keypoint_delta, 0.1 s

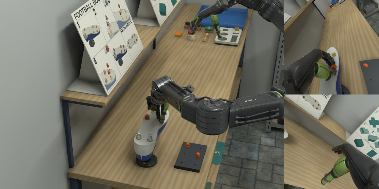R 273 713 1780, 0 100 0, -92 0 39, 96, tips 15 -12 123, 21 106 124, 4 106 125, -13 107 122, -28 104 102. L 72 933 1453, 0 100 -1, 12 -1 -99, 15, tips 16 -32 124, 24 -62 125, 6 -62 125, -10 -43 56, -22 -42 50. Base. Camera 1074, 0 49 87, 100 0 0

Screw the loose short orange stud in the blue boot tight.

R500500500499500501499500501 L501499502512500498488500500t500501500i500500500m500500500r500502502l500501502 B500500500
